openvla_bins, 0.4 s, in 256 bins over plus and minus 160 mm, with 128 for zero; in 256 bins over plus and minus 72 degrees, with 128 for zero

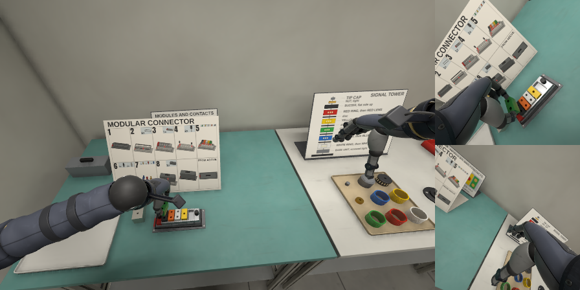R 326 22 443, 0 73 68, -10 -68 73, 96, tips 15 -12 123, 21 106 124, 4 106 125, -13 107 122, -28 104 102. L -174 193 588, -9 78 61, -15 60 -79, 17, tips 15 -25 124, 14 -70 125, 7 -45 63, -10 -43 56, -22 -42 51. Base. Head -6 43. Camera 654, 0 -73 -68

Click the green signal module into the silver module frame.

128 128 128 128 128 128 255 128 128 128 128 128 128 128 128 128 128 128 128 128 128 128 185 133 140 128 110 118 6 128 128 128 128 128 128 128 128 128 128 128 128 128 128 128 128 128 128 128 128
